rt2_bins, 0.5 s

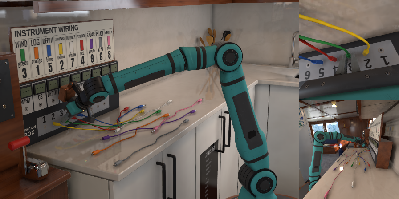R 814 421 61, 76 -5 -65, 7 100 0, 12. Camera -210 1647 541, 44 -86 -25, -89 -45 -2

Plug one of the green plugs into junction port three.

0 127 128 128 128 128 128 201
